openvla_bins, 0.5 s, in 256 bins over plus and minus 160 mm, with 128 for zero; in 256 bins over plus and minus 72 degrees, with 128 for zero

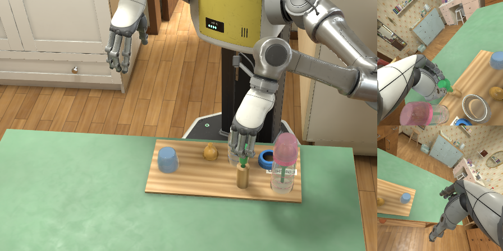R -137 -183 1390, 4 72 70, -47 63 -62, 104, tips 9 -10 133, 25 112 135, 7 113 135, -11 113 131. L 134 48 1314, 4 72 69, 47 -63 62, 21, tips 16 -33 134, 26 -71 136, 6 -69 135, -11 -64 131. Camera 1106, -4 -72 -70

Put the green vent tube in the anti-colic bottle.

128 128 128 128 128 128 255 128 128 128 128 128 128 128 128 128 128 128 128 124 64 92 128 129 128 16 128 128 128 128 128 128 128 128 128 128 128 128
